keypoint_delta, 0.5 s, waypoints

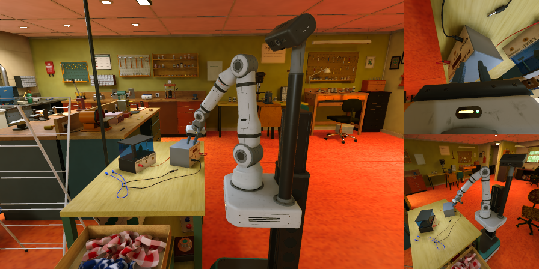R -74 400 1307, -31 85 42, -93 -19 -30, 29. Base. Camera 569, 0 26 97, 100 1 0

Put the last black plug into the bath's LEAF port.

R388519447588499488586507546 B500500500
